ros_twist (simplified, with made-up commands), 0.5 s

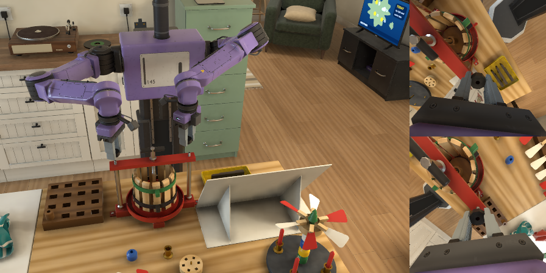R 522 -232 276, -1 0 -100, 87 -49 0, 30. L 491 17 275, -1 0 -100, -67 75 1, 31. Base. Camera 1557 -207 1019, -80 22 -56, 24 97 3

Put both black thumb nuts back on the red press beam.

right_twist: {linear: {x: 0.001, y: 0.000, z: -0.002}, angular: {x: 0.00, y: 0.00, z: 0.02}}
right_gripper: {position: 0.021}
left_twist: {linear: {x: 0.052, y: 0.000, z: -0.019}, angular: {x: 0.00, y: 0.01, z: 0.75}}
left_gripper: {position: 0.000}
cmd_vel: {linear: {x: 0.000, y: 0.000}, angular: {z: 0.000}}
